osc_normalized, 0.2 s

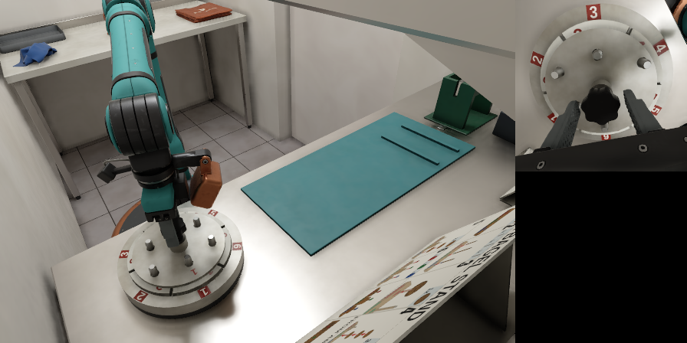R 505 -183 108, 0 -1 -100, -87 50 0, 60. Camera 982 -316 583, -64 46 -61, 63 77 -7

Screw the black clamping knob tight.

[0.000, 0.002, -0.003, 0.000, -0.002, 0.655, -0.09]
